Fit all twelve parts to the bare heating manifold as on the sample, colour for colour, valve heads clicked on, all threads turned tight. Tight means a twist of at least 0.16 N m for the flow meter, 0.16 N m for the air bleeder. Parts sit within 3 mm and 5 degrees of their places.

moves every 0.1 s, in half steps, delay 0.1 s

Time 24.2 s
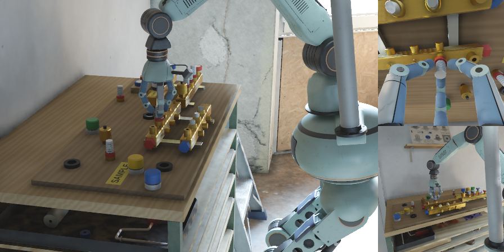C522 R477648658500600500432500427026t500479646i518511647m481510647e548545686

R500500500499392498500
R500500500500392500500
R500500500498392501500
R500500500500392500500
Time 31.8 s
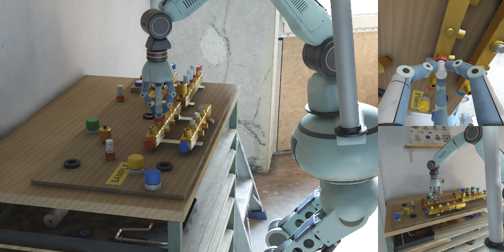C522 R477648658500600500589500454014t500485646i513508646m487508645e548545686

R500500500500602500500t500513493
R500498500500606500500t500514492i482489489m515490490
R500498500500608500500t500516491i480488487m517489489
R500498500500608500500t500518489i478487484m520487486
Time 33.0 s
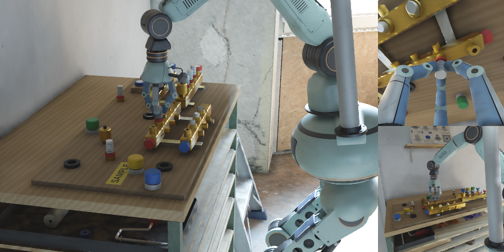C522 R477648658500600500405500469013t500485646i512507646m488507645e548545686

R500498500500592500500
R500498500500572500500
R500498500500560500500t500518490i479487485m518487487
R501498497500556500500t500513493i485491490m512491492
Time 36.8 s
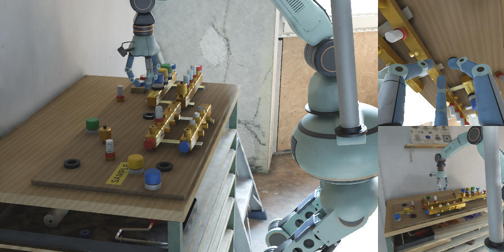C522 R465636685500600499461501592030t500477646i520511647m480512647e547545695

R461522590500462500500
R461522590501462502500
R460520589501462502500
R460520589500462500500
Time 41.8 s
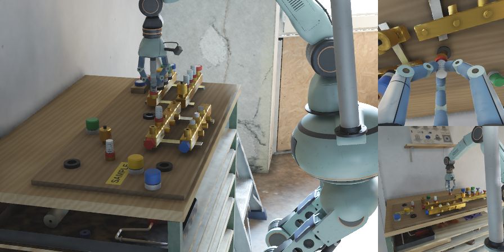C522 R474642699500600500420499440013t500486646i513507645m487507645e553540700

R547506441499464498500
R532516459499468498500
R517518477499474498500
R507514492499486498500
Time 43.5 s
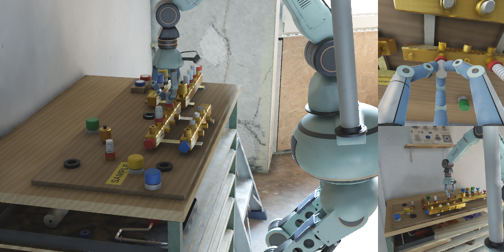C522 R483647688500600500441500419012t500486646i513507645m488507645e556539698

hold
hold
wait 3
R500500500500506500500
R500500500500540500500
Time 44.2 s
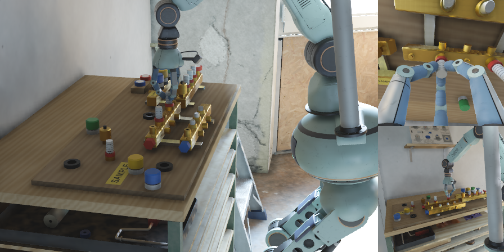C522 R483647688500600500441500419013t500487646i513507645m487507645e556538698

R500500500500580500500
R500500500500598500500
R499500498500598500500
R499500498501598502500
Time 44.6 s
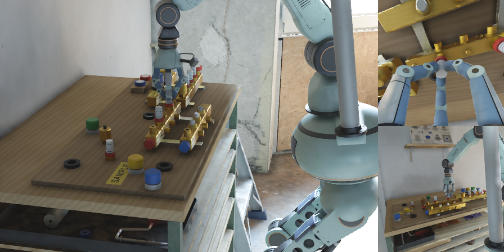C522 R483647688500600499410500457013t500486646i513507645m488507645e556538698

R499500498501600502500
R499500498500602500500
R499500498500602500500
R499500498500600500500
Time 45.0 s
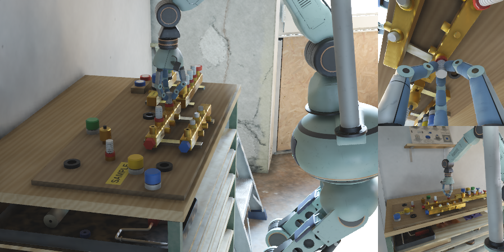C522 R483647688500600499405500530013t500486646i513507645m487507645e556538698

R499500498500598500500
R499500498500600500500
R499500498500602500500
R497500499500602500500
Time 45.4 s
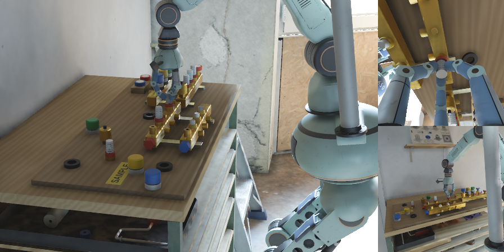C522 R483647687500600499450501587013t500487646i513507645m487507645e556538698

R497500499502600499500
R497500499502600499500
R497500499501600502500
R497500499501600502500
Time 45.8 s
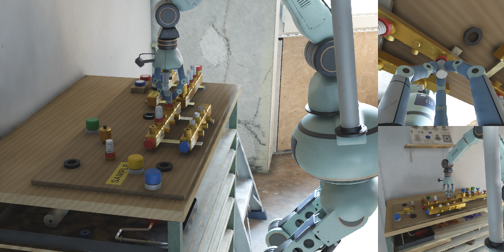C522 R483647687500600500523500597013t500487645i513507645m487507645e556539698

R498500501500600500500t500514493i482490489m518490489
R498500501500602500500t500505498i493496497m506496497
R498500501500594500500t500499500i501500500m499500500
R500502500500558500500t500497500i502501500m498501500
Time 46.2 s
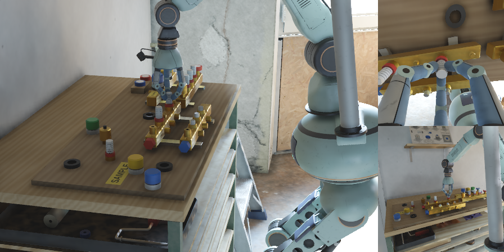C522 R483647687500600499584501555013t500486646i513508646m487508646e556539698

R500502500502522499500t500496500i503502500m497501500
hold
hold
R500500500500456500500t500498500m499500500
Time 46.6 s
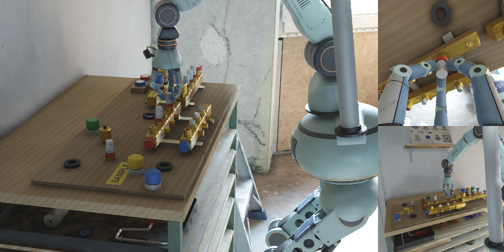C522 R483647687500600500595500531021t500482646i517509646m484510646e556539698

R500500500498412501500t500498500i501501500m498501500
R500500500498398501500t500497500
R500500500500396500500
R502500499500396500500t500499501
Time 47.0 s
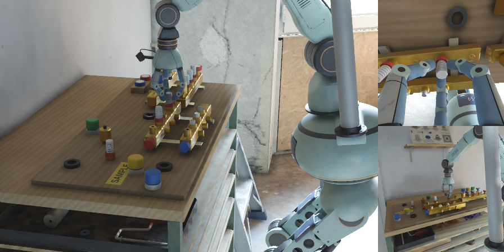C522 R483647687500600499568501573024t500480646i517510646m482510646e556539698

R502500499499396498500i501501501
R500500500500396500500
R498500501500396500500i501500500
R500500500500396500500
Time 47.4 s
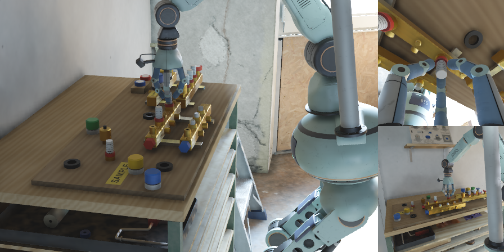C522 R483647687500600500496500600026t500479647i518511647m482511646e556539698

R500500500499396498500
R500500500499396498500
R500500500500396500500
R500500500500396500500
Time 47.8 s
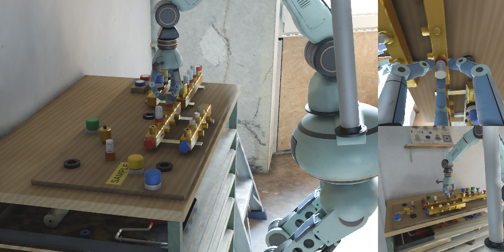C522 R483647687500600500427500568026t500479647i519510646m482511646e556539698

R500500500500396500500
R500500500499396498500
R500500500499396498500
R500500500498396501500
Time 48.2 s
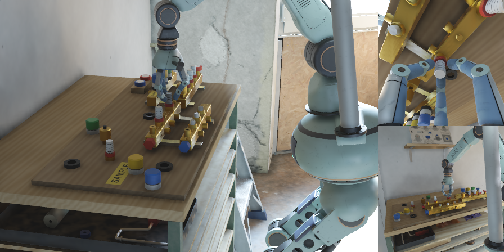C522 R483647687500600500401500487026t500479647i519510646m482511646e556539698

R500500500498396501500
R500500500500396500500
R500500500500396500500
R500500500500396500500
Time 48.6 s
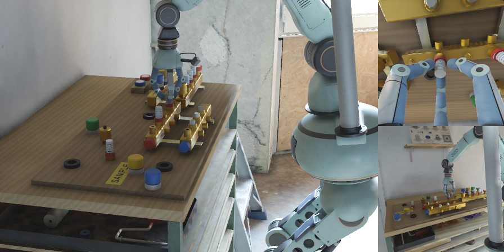C522 R483647687500600499431499428026t500479647i519510646m482511646e556539698

R500500500500396500500
R500500500500396500500
R500500500500396500500
R500500500500396500500
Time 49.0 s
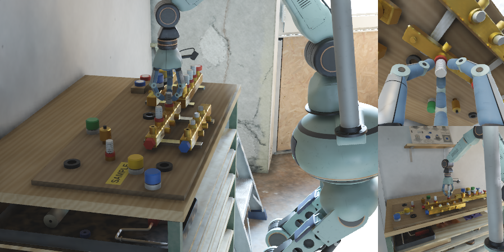C522 R483647687500600499502499400026t500479647i519510646m482511646e556539698

R500500500500396500500
R500500500500396500500
R500500500500396500500t500506499i496498500m503498500
R500500500500396500500
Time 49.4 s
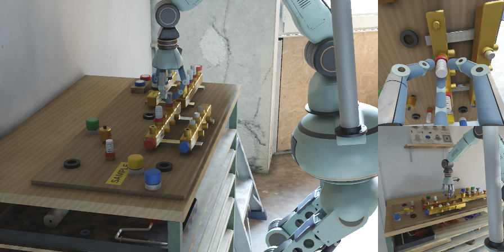C522 R483647687500600500572500431026t500479647i519510646m482511646e556539698

R500500500500404500500t500505500i496498500m503498500
R500500500500440500500t500503500i496498500m503498500
R500500500500478500500t500500501i499500500m501499500
Rt500506497i492495495m508496496
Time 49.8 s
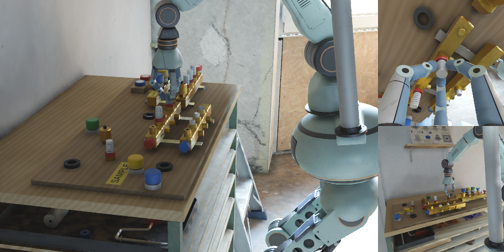C522 R483647687500600500599500488017t500485647i515509647m485509646e556539698

Rt500512494i485490491m514492492
R500500500500508500500t500513492i483489489m516491490
R500500500500544500500t500512493i484490490m515492491
R500500500500582500500
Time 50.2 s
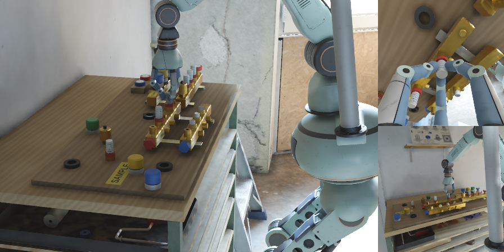C522 R483647687500600500599500488013t500486646i514508646m487507645e556539698

R500498500500600500500m514492492
R502498499500604500500t500513493i483490489m515491491
R501498497500604500500t500515492i480489487m517490489
R499498498500604500500t500517491i478488486m519489488
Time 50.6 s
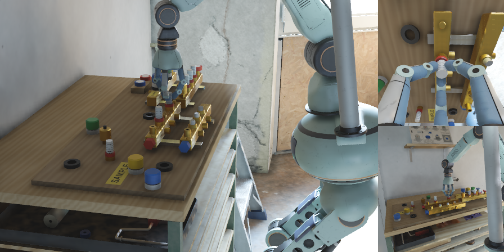C522 R483647688500600500569500428013t500486645i514507646m488507645e556539698

R499498498500604500500t500518490i477488485m520488487
R501498497500604500500m519488487
R501498497500604500500
R501498497500604500500
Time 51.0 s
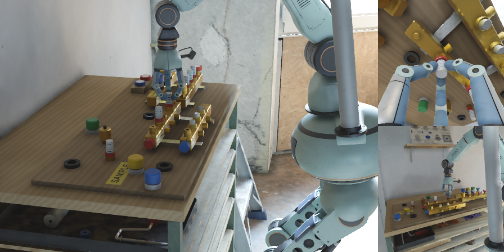C522 R483647688500600499498499400013t500486646i514507645m488507645e556539698

R499498498500604500500
R499498498500604500500
R498498497500604500500
R498498497500604500500
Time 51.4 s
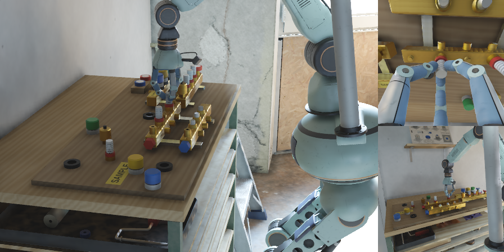C522 R483647688500600499428500430013t500486646i513507645m488506645e556539698

R498498497500604500500
R498498497500606500500
R498498497501604502500
R498498497501604502500
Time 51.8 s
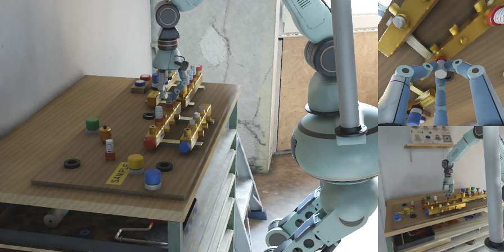C522 R483647688500600499400500501013t500486646i513507645m487506645e556539698

R498498497500604500500
R496498497500606500500
R496498497500604500500
R497498499501604502500i479487485
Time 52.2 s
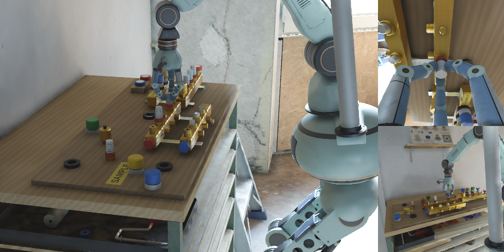C522 R483648688500600500430501571013t500486646i513507645m487506645e556539698

R497498499501606502500
R497498499500604500500
R497498499500604500500
R497498499501604502500
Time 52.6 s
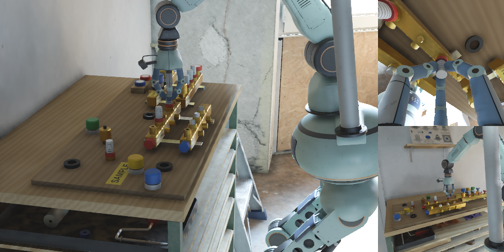C522 R483648687500600499501501600013t500486646i513507645m487506645e556539698

R497498499501604502500
R497498499500604500500t500514493i484489490m516492491
R497498499500604500500t500505498i494496497m506497497
R498498501500596500500t500499500i501500500m499500500
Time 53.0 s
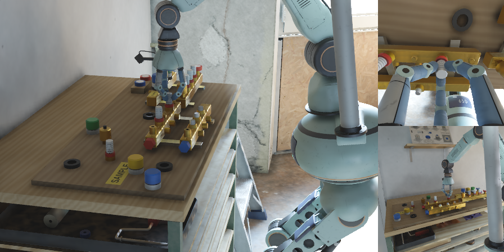C522 R483648687500600499571501570013t500486645i513508645m487507645e556539698

R500500500500560500500t500497500i502501500m497501500
R500500500502522499500t500496500i502502500m497501500
hold
hold
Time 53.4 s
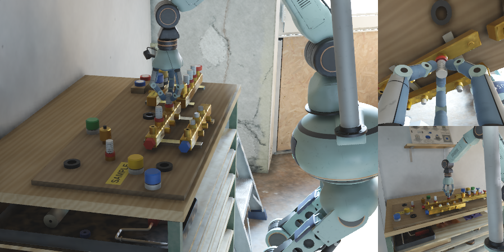C522 R483647687500600499595500531019t500483646i516509646m485509646e555539698

R500500500500456500500t500498500i501501500m499501500
R500500500498414501500t500498500i501501500m498501500
R500500500498398501500m498501501
R500500500500396500500t500498501i501501501m498501501
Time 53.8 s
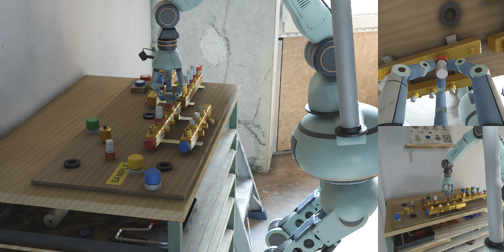C522 R483647687500600499581500559023t500480646i517510646m483509646e556539698

R500500500500396500500
R500500500500396500500i501500500
R500500500500396500500
R500500500500396500500
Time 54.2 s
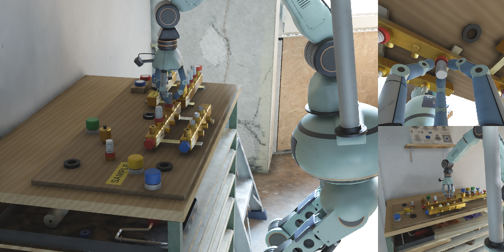C522 R483647687500600500516500599026t500479647i518511647m482510646e556539698

R500500500499396498500
R500500500499396498500
R500500500500396500500
R500500500500396500500
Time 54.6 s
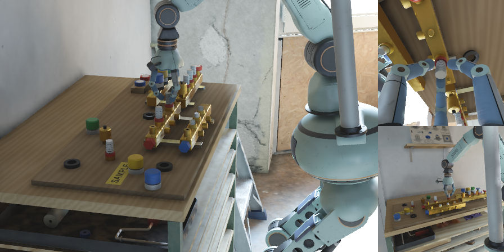C522 R483647687500600500442500581026t500478647i518511646m482510646e555539698

R500500500500396500500
R500500500499396498500
R500500500499396498500
R500500500498396501500
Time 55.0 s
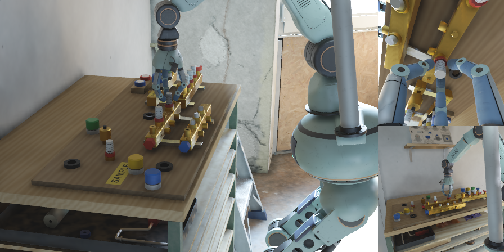C522 R483647687500600500401500517026t500478647i518511646m482510646e556539697

R500500500498396501500
R500500500500398500500
R500500500500396500500
R500500500500396500500
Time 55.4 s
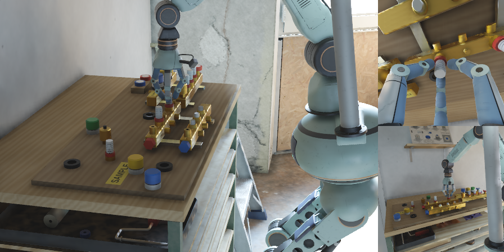C522 R483647687500600499418499443026t500478647i518511646m482510646e556539698

R500500500500396500500
R500500500500396500500
R500500500500396500500
R500500500500396500500
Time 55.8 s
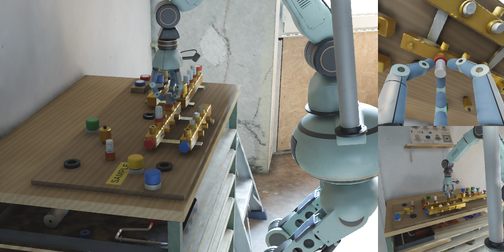C522 R483647687500600499482499402026t500478647i518511646m482510646e556539698

R500500500500396500500
R500500500500398500500
R500500500500396500500
R500500500500396500500t500506500i496498500m504498500
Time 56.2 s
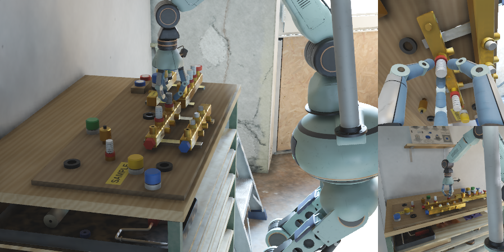C522 R483647687500600499556500417026t500478647i518511646m482510646e556539698

R500500500500398500500
R500500500500404500500t500506500i496498500m504498500
R500500500500440500500i496498500m504498500
R500500500500478500500t500506497i494496497m506496497
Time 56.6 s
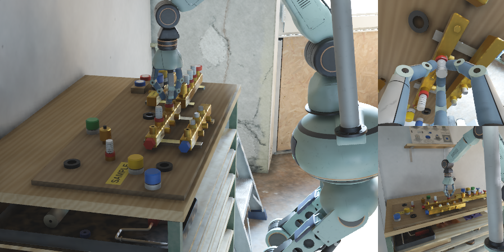C522 R483647687500600500598500479018t500484647i515509647m485509647e556539698

Rt500512493i485491491m514492491
Rm514492491
R500500500500508500500i487491491m513493492
R500498500500544500500t500512494i485490491m515492492
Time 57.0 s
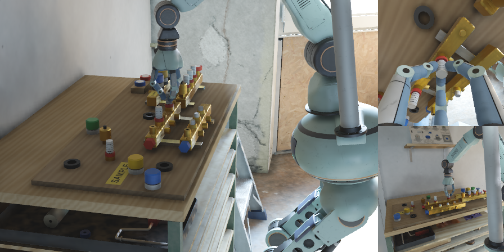C522 R483648687500600500599500488013t500486646i513509646m487507645e555539698

R500498500500582500500m515492491
R500498500500600500500i484491490
R500498500500604500500t500513493i483490489m515491490
R500498500500604500500t500515491i480489487m517490488
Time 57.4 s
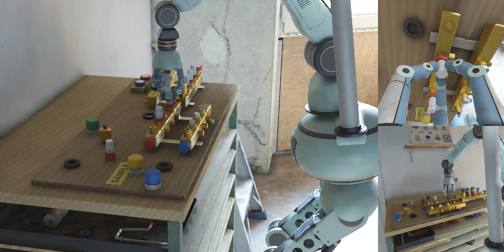C522 R483648687500600499575500434013t500486646i514508646m488507645e555539698

R502498499500604500500t500517490i478488485m519488486
R501498497500604500500t500518490i477487484m520488486
R499498498500604500500
R499498498502604499500
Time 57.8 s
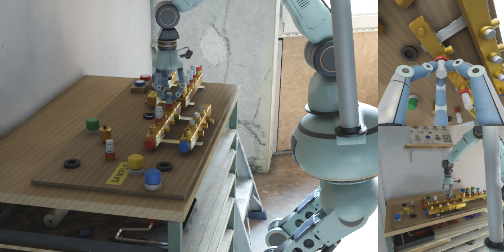C522 R483648688500600499517499401013t500486646i514507645m488507645e555539698

R501498497502604499500
R501498497500604500500
R501498497501606502500
R501498497501604502500
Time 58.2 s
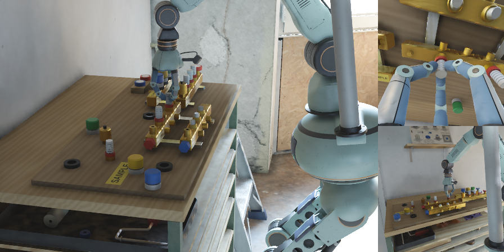C522 R483648688500600500442500418013t500486646i513507645m488506645e555539698

R498498497500602500500
R498498497500604500500
R498498497500604500500
R498498497501604502500
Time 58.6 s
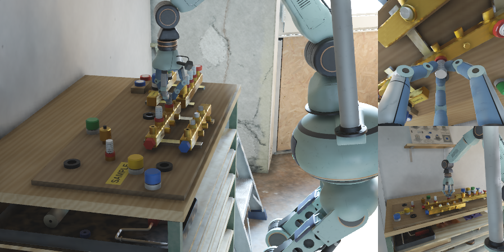C522 R483648688500600500402500482013t500486646i513507645m488506645e555539698

R498498497501604502500
R498498497501604502500
R496498497500604500500
R496498497498604501500
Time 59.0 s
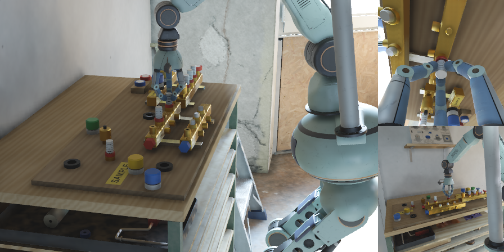C522 R483648688500600500418500557013t500486646i513508645m488506645e555539698

R496498497501604502500
R497498499501604502500
R497498499501604502500
R497498499500604500500
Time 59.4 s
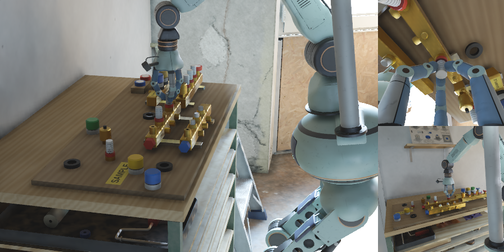C522 R483648688500600500481500598013t500486646i513508645m488507645e555539698

R497498499500604500500
R497498499501604502500
R497498499501602502500t500514493i483490490m516491490
R497498499500602500500t500505498i494496497m506497497
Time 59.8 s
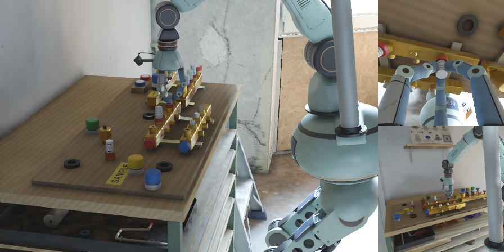C522 R483648687500600499556501583013t500486646i513508645m488507645e555539698

R498498501500598500500t500499500i501500500m499500500
R498498501502560499500t500497500i502501500m497501500
R500500500502522499500t500496500i502501500m497501500
Ri502501499
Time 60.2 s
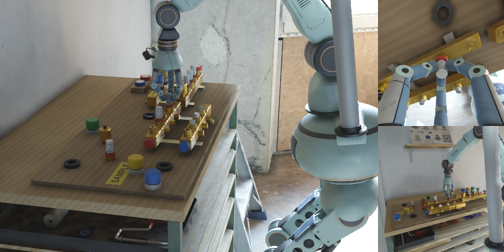C522 R483648687500600500595500532018t500484646i515509646m485509646e555539698

hold
R500500500500492500500t500498500i501501500m499501500
R500500500500454500500t500498500i501501501m498501500
R500500500500412500500t500498500i501501501
